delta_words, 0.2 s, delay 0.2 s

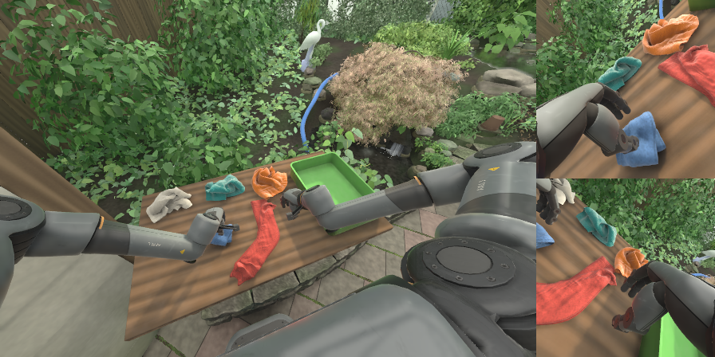R 86 615 395, 0 100 -1, -42 1 91, 45, tips 16 16 124, 26 77 125, 6 78 125, -15 78 121. L -192 672 356, -1 100 1, 20 1 -98, 43, tips 17 -17 123, 26 -76 125, 6 -76 125, -15 -77 121. Base. Camera 748, 0 73 68, 100 0 0

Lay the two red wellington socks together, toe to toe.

R right 0 open 1t500500500i500500500m500500500r500500500 L right 16 up 20 near 57 cw 12 open 2t500500500i500500500m500499500r500499500 B500500500
